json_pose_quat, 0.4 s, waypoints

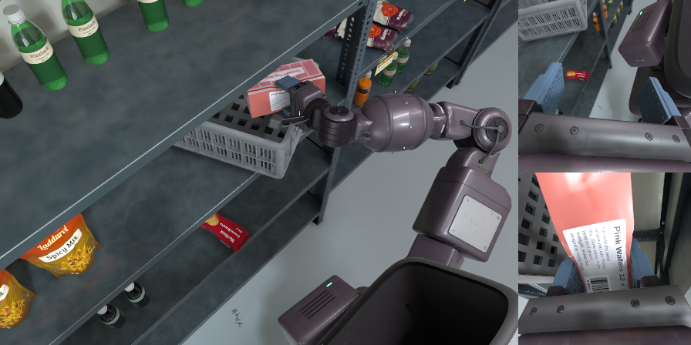R 723 -320 651, 96 -13 -26, 25 -12 96, 52. L 352 181 706, 37 -86 -36, -91 -26 -31, 94. Camera 266 185 1415, 39 -35 -86, -69 -72 -2
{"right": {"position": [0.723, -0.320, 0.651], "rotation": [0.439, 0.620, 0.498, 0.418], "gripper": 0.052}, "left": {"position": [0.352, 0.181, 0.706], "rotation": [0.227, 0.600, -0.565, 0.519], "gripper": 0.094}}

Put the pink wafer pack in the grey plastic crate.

{"right": {"position": [0.810, -0.301, 0.629], "rotation": [0.419, 0.646, 0.482, 0.417], "gripper": 0.046}}
